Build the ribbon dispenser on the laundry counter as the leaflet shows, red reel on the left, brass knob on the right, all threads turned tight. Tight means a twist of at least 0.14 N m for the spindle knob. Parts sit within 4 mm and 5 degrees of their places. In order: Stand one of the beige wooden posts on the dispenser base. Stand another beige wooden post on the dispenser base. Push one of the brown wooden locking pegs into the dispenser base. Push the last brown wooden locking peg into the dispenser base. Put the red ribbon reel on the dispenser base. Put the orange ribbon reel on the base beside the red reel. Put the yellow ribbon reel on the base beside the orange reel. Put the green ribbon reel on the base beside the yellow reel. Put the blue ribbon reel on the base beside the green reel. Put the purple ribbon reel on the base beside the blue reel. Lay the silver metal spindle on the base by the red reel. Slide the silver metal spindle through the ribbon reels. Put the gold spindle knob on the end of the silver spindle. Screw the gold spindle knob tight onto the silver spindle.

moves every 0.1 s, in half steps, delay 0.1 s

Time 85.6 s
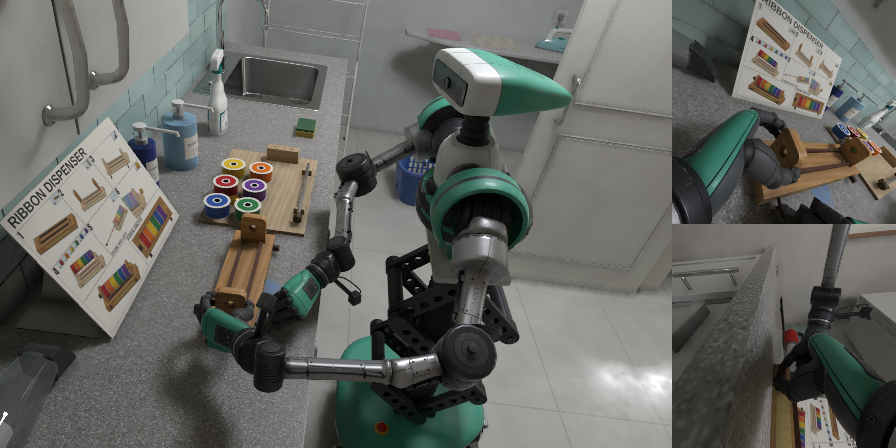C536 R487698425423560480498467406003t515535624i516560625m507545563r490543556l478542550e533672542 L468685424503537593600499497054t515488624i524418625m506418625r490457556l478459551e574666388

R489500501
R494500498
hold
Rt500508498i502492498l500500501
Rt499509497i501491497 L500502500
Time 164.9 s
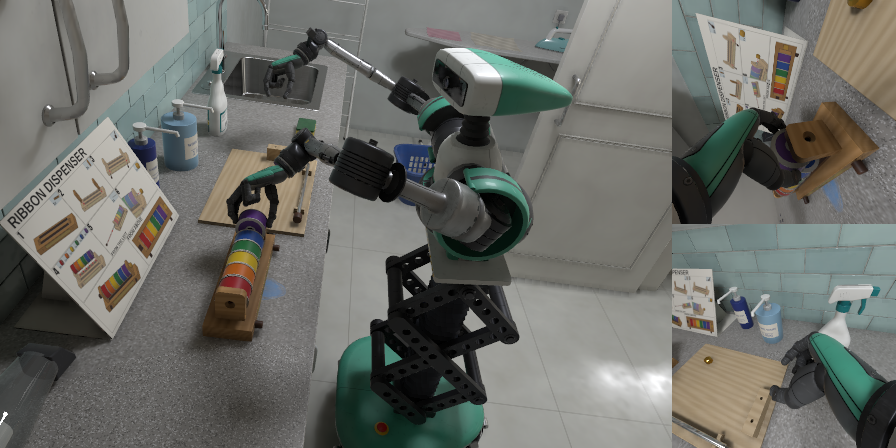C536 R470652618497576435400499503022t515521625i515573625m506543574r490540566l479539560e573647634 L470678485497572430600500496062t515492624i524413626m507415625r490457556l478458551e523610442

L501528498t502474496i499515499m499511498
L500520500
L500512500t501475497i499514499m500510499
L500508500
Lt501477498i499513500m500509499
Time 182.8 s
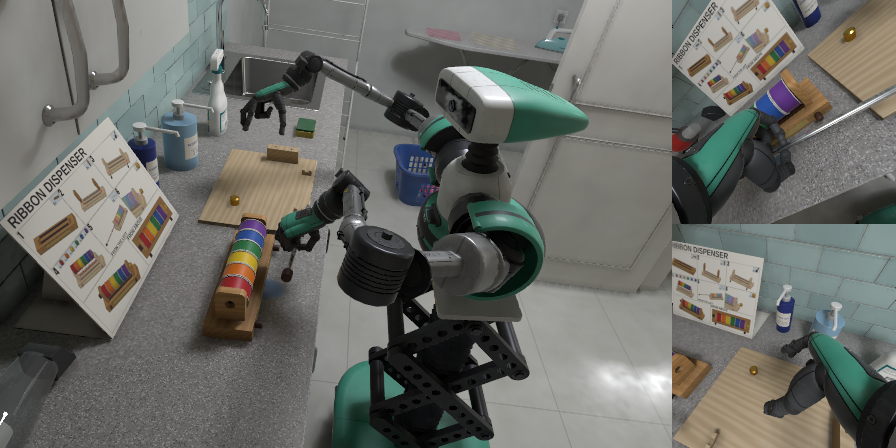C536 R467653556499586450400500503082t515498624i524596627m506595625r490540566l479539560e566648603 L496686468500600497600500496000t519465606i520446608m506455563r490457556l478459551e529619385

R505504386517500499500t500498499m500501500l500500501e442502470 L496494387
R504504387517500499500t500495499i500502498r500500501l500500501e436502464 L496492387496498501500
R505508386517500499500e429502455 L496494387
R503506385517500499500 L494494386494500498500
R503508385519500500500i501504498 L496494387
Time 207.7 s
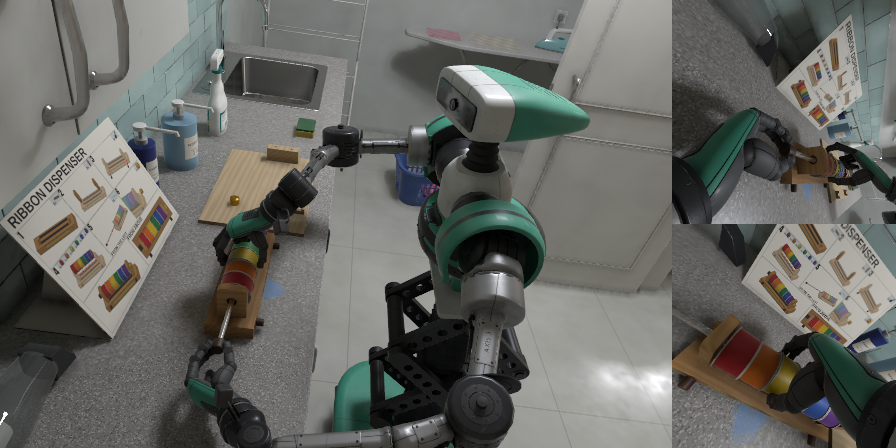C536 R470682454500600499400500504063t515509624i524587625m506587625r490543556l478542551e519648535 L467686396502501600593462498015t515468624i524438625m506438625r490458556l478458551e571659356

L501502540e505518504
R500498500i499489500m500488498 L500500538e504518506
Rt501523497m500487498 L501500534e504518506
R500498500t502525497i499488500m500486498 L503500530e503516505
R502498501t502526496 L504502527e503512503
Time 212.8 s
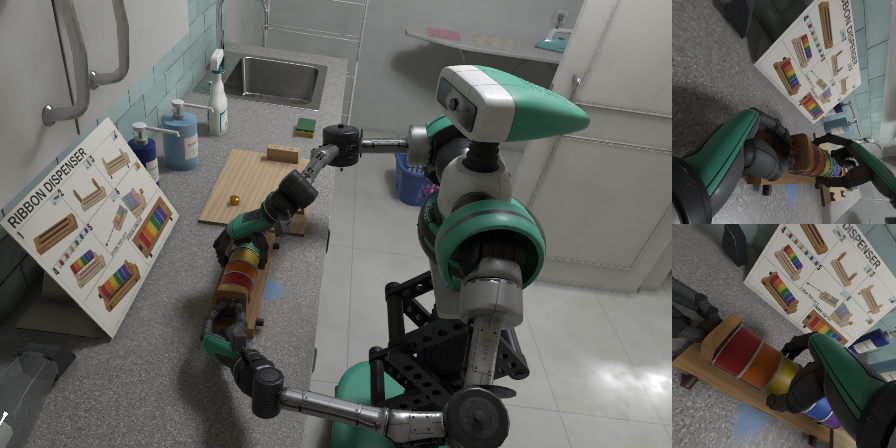C536 R470682454500600500400500503065t515507625i524587626m506587625r490543556l478542551e519648535 L468687420502500600592462498018t514470624i524438625m506437626r490457556l478458551e574670359

Rt500498500i500503500m500502500 Lt500502500i500498500m500497500
Rt500493500i500506500m500506500r500499502l500499501 Lt500502500i500497500m500497500
Rt500493500i500506500r500499504l501497503 Li500498500
Ri500503500l500499504 Lr500501502l500501502
Rr500499507l501499503 Lt501500500r500503504l500501503
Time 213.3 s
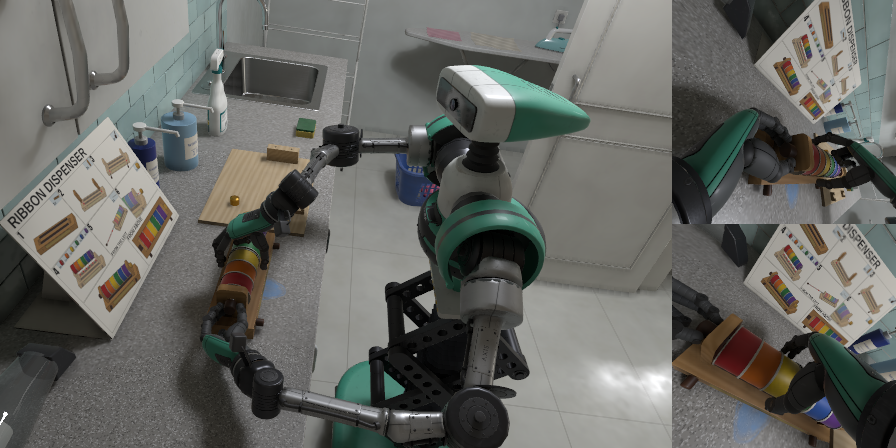C536 R470682454500600500400500503077t515501625i524593626m506593625r490542558l478541552e519648535 L468687420502500600592462498024t514473624i523434625m506433626r490457556l478458551e574670359

Rr500499505l501500506 Lr500502506l501503504
Rr500499505 Lr500501504l501502505
Lr500500502l500500503
Rt500501500 Lr500500502l500500503
Lr500500502l500500503
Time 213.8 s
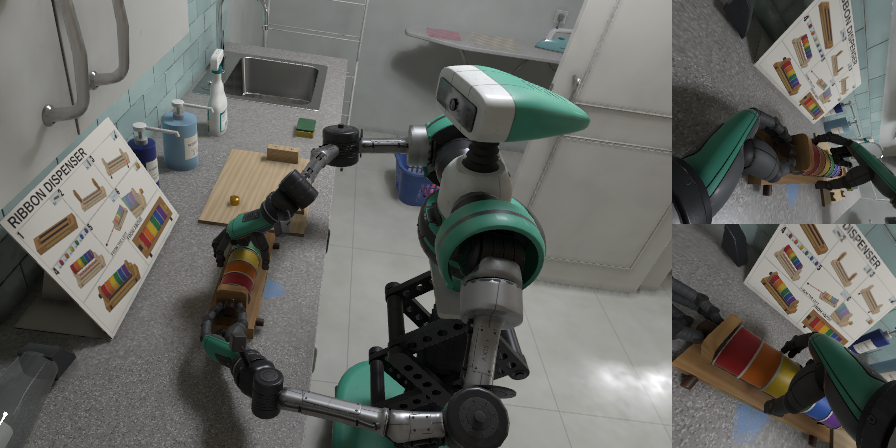C536 R470682454500600500400500503080t515499625i524594626m506594625r490540566l479539559e519648535 L468687420502500600592462498024t515473624i523434625m506433626r490460562l478460557e573670359

Rm500499500 Ll500500502
R500488500t500506500i500495500m500493500 Lr500500502l500500502
R499472502t500511500i500489500m500488500 Lr500500502
R497452514t500511500i500489500m500488500 L503498492499500489500l501500501
R496438532t500511500i500490500m500488500 L501498484500500475500r500500501
R489440559t500510500i500490500m500495500 L501498484500500462500
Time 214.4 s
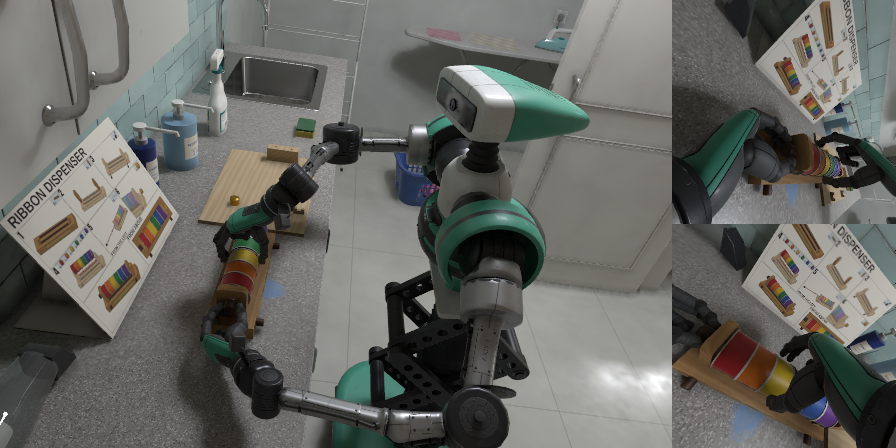C536 R470677455500600500400500503061t515508625i524585626m506584625r490540566l479539559e519646536 L468687420502500600591460498024t515473624i523434625m506433626r490460565l478461560e573669359

R482456585t500508500i500495500m500495500e505482567 L500500494500500456500
R479474601t500502500i500495500m500496500e511492582 L500498500497500453500
R477486606t500499500i500499500m500499500e516502583 L499498502497500453500
R477496606t500507499i500494499m500496499r500500499l500500499e523506584 L500498500497500453500
R477502606t500502500i500499500m500499500r500500501l500499500 L500498500499500453500
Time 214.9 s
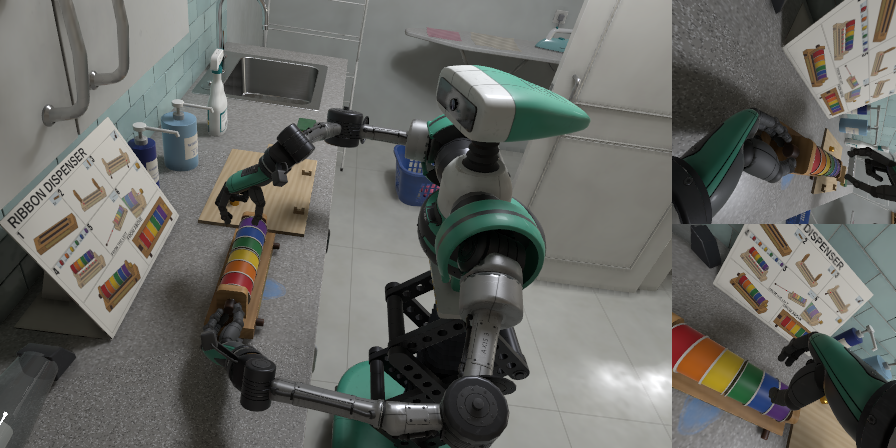C536 R465667476499600499400499503043t515517625i524575626m506575625r490540566l479539559e521643553 L468686418502499600570428498024t515473624i523434625m506433626r490460566l479461560e569661357

R477506606t500508499i500495499m500495499r500500499l500500499 L500498500499500453500
R477512606t500498500i500502500m500501500r500500501l500500501 L500500500497500453500
R478516604m500501500 L499500502497500453500
R478520604 L499500502499500453500
R478528604e541508560 L499500502499502453500
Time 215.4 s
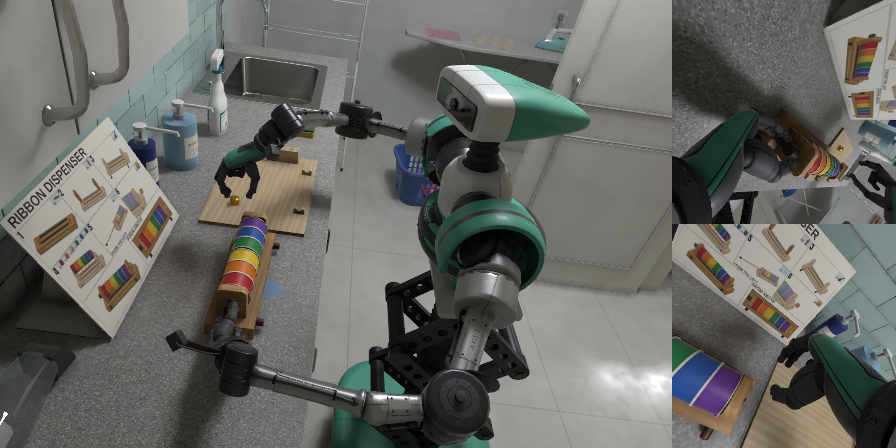C536 R459669503499600499400499503038t515521624i524573625m506574625r490540566l479539559e529646572 L468686418501500600533406499024t515473624i523434625m506433626r490460566l479461560e562661360

R477534602e541508554 L500498500498502455500
R480546592e541514547 L500498500498500455500
R481556582 L500498500499500453500
R486556561 L499500502499500453500
R492548537 L499500502499502453500
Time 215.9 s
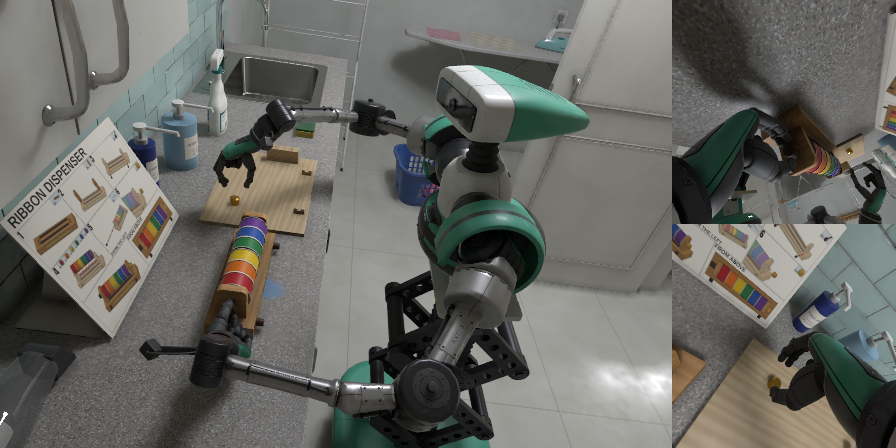C536 R453679528500600499400500503040t515519624i524574625m506574625r490540566l479539560e539649585 L468686418501500600492400500024t515473624i523434625m506433626r490460566l479461560e551662365

R496530518 L500500500499502453500
R500512506 L500500500499500453500
L500500506499500458500
L500500513500502462500
L500500513498502474500
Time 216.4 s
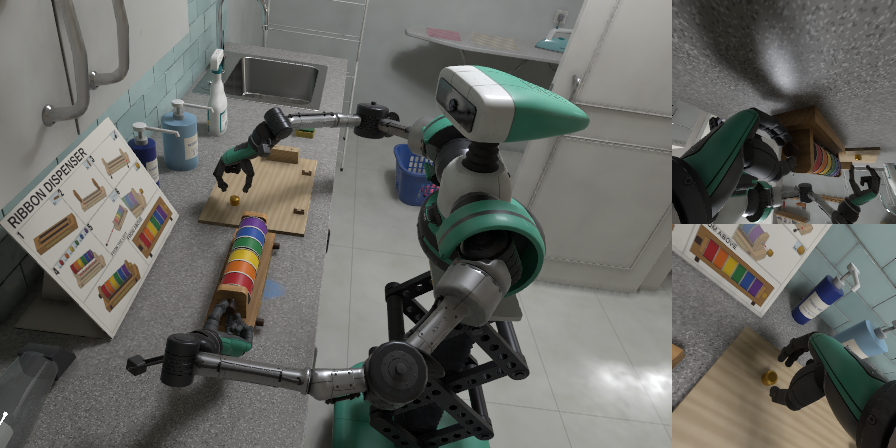C536 R452686533500600499400500503040t515519624i524574625m506574625r490540566l479539560e542652588 L468686419502500600452412500024t515473624i523434625m506433626r490460566l479461560e540662373

hold
hold
hold
hold
R500508500
R500516500
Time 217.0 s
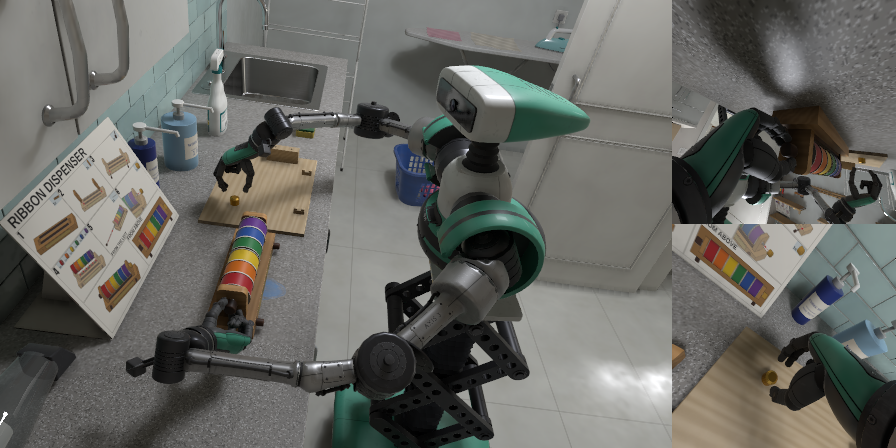C536 R452686533500600499400500503040t515519624i524574625m506574625r490540566l479539560e542652588 L468686420503500600442418502024t515473624i523434625m506433626r490460566l479461560e537662376

R501524498
R501528498
R501530498
R500526500
R500518500
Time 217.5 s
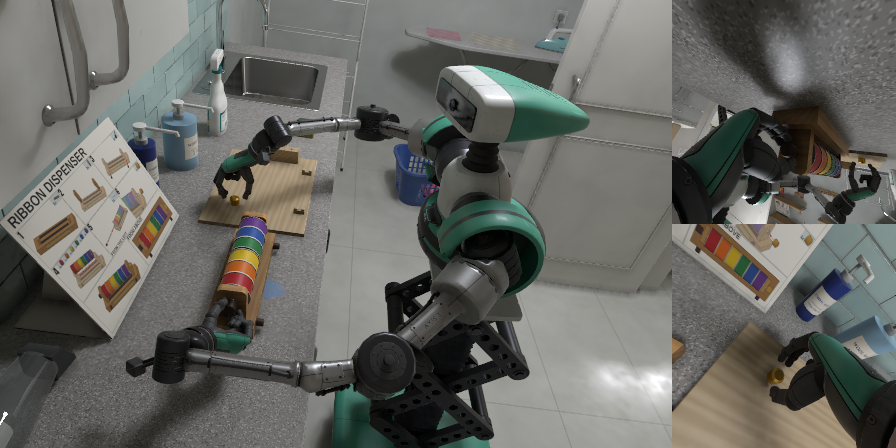C536 R452692533500600499400500503040t515519624i524574625m506574625r490540566l479539560e543654587 L468686420502500600442418502024t515473624i523434625m506433626r490460566l479461560e537662376

R500514500
R500506500
hold
hold
Rt500506500i500495500m500495500 Lt500496500i501505500m500506499
Rt500511500i500489500m500489500
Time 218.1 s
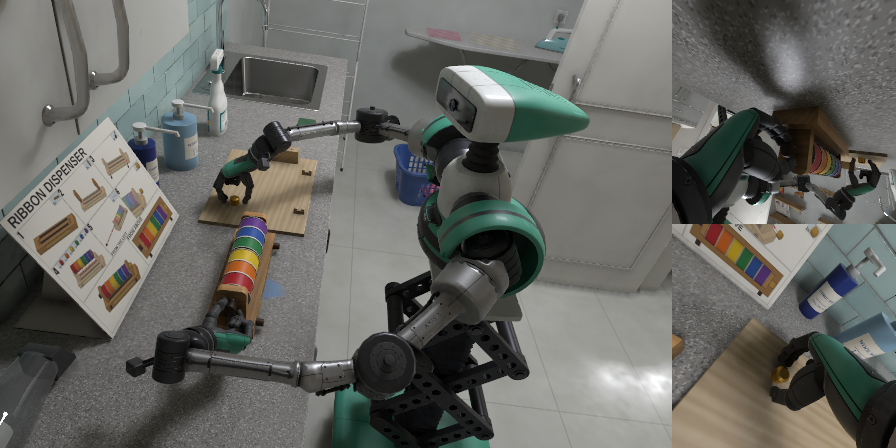C536 R452696533500600499400500503040t515519624i524574625m506574625r490540566l479539560e543655587 L468686420502500600442418502024t515473624i523434625m506433626r490460566l479461560e537662376

Rt500512500i500489500m500488500 Lt500496500i500505500m500506500
Rt500510500i500489500m500490500 Lt500499500i499502500m500501500
Rt500504499i500498499m500499499r500500499l500500499 Lt501489497i499506498m500504498r500500499l500500498
Rt501514495i499495498m500495497r500500497l500500497 Lt502479493i498511496m499509495r500500497
Rt502524490i498491496m499490494 Lt503472489i498514495m499513494l500500497
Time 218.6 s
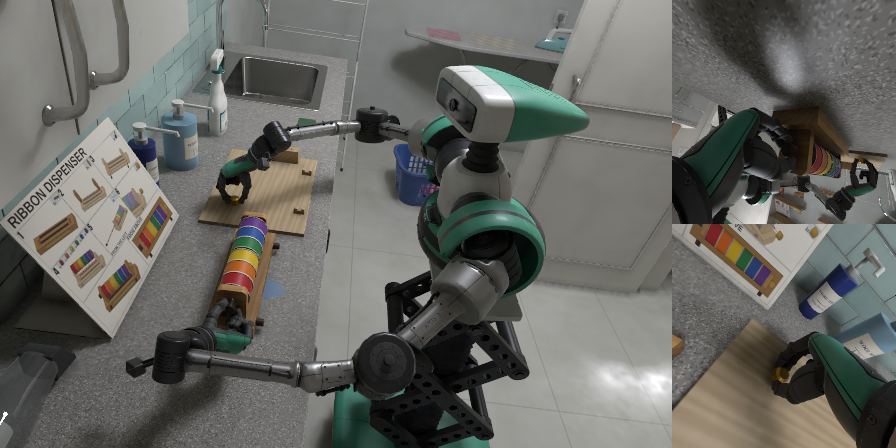C536 R452695533499600499400500503020t515529625i524563626m506564626r490540566l479539560e543655587 L468686420502500600442418502018t515471624i524437626m506437626r490460566l479461560e537662376

Rt502517494i498493498m499492496r500500497l501501497 Lr500500497
Rt502516495i499491497m499489496r500500497l501501498 Li498515495r500500497l501499497
Rr500500497l501501498
Rt501516495r500500497l500500498 Lr500500497l501499498
Rm500490497r500500497l500500498 Lr500500497l500500498
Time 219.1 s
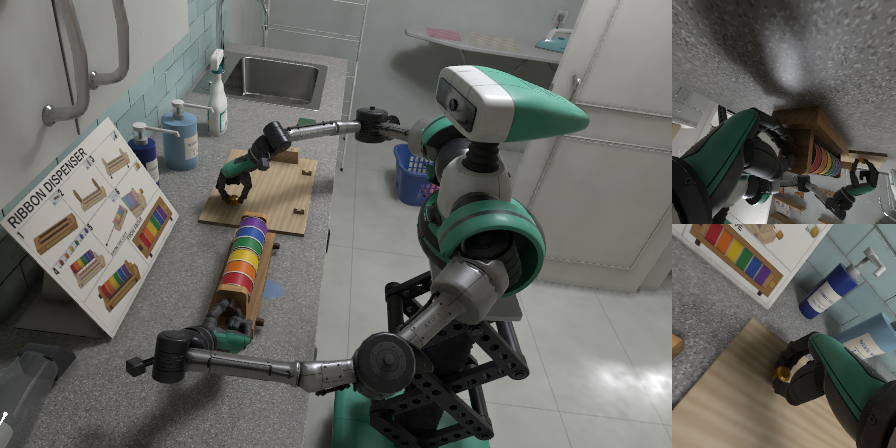C536 R452696533500600499400500503017t516531623i524563625m506564625r490540561l479540555e543655587 L468686420503500600442418502015t515468624i525438625m506439625r490460561l479460555e537662376

hold
Rr500501497l500501498 Lr500499497l500500498
R502490501
R502478501
R503462499496500501500i498493498m500490496r499501499l500501498 Lr499499499l500499499
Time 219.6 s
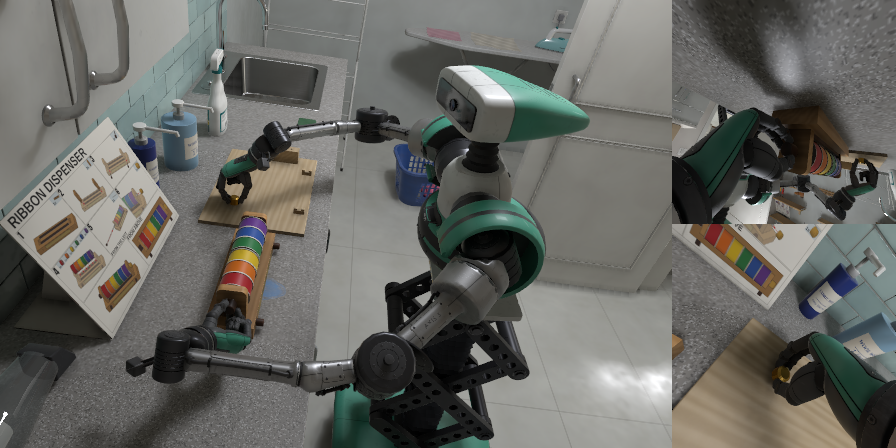C536 R452695533500600499400500503017t515531624i524562624m506564625r490541558l479541552e543655587 L468686420503500600442418502015t515468624i525438625m506439625r491459557l479460552e537662376

R506450496487502500500
R512452496477502499500e517484518
R514462496468502500500t502519494i499491498m500489495r500502499 Lr500498499l500499499
R516474495462502500500t502522492i499490497m499488494
R518482491460502499500t502525491i498488496m499486494
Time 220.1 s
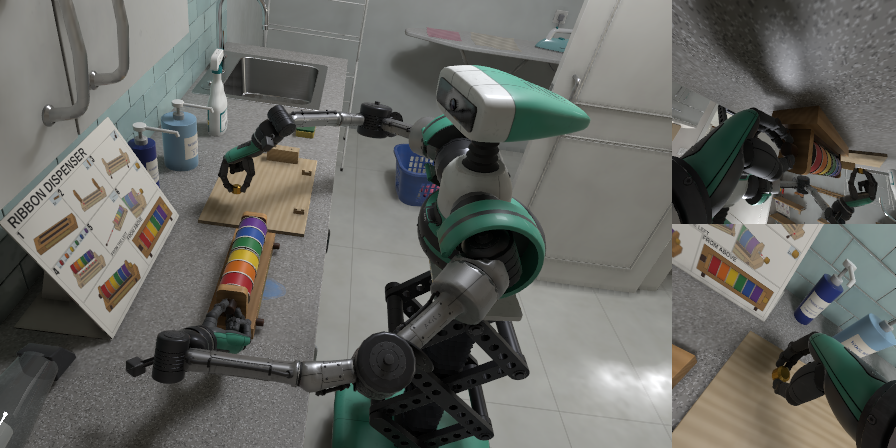C536 R454685531499599485400500504017t515531624i523562625m506564625r490542556l478542551e546652591 L468686420503500600442418502015t515468624i525438626m506439625r490458556l478458551e537662376

R518486489459502497500
R521488488459502497500i498489496
R521490488460502499500
R522492486460502499500
R522494484460502499500
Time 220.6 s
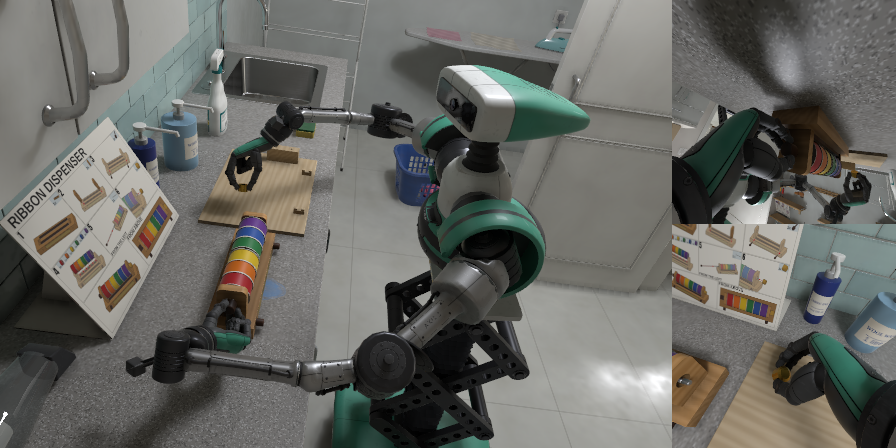C536 R459681527500587451400503505016t515531624i523562625m506564625r490543556l478542550e554654596 L468686420503500600442418502015t515468624i525438626m506439625r490457556l478458551e537662376

R522496484460502499500
R521498482460502499500 Lt504474490i496515494
R521500482458502499500
R519504481459502497500
R520504479460502499500
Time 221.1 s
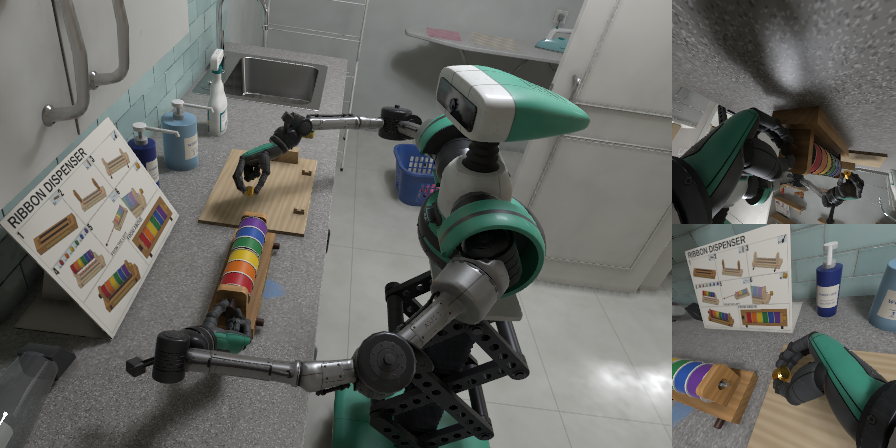C536 R465679522500564423400506505016t514531624i524562625m506564625r490543556l478542550e563657600 L468686420503500600442418502015t515469624i524438625m506439625r490457556l478458551e537662376

R520506477460502499500
R518508477460502499500
R516510476461502497500
R515512475460502499500
R511514472460502499500
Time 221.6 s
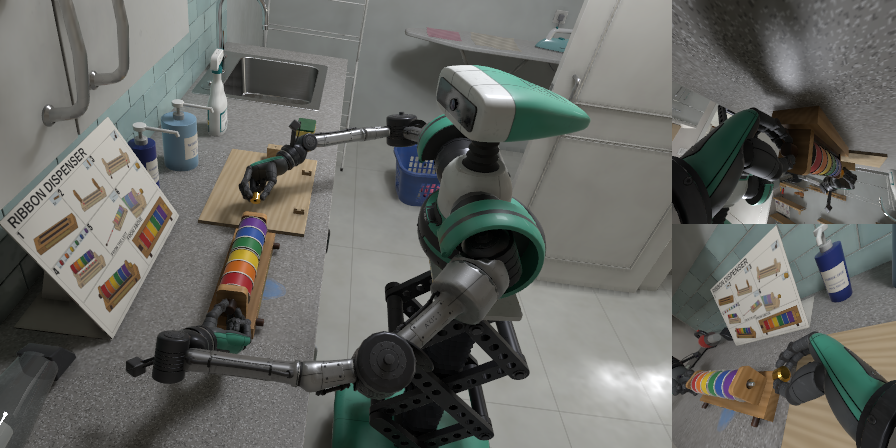C536 R469679515499533405401509504016t514531624i524562625m506564625r490543556l478542550e569663600 L468686420503500600442418502015t515469624i524438625m506439625r490457556l478458551e537662376

R510516472460502499500e515568473
R506516468465502499500e511566468
R503518465473502499500
R502514463484500499500
R501510465
